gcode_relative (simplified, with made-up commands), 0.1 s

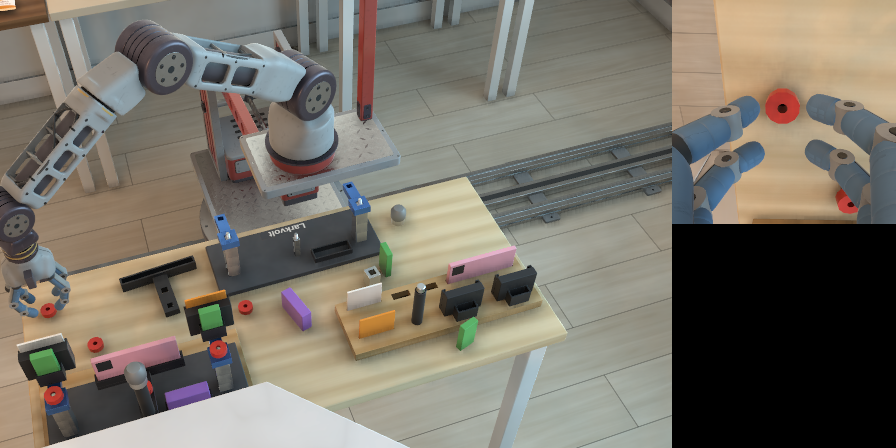R 600 -630 50, -1 0 -100, -3 100 0, 31, tips 18 -24 147, 18 23 147, -18 23 147, -18 -23 146. Base. Camera 1684 -419 1311, -63 23 -74, 35 94 0

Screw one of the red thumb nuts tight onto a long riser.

G91 G1 X-0.7 Y0.1 Z-8.9 A0.0 B0.0 C0.0 S31.0
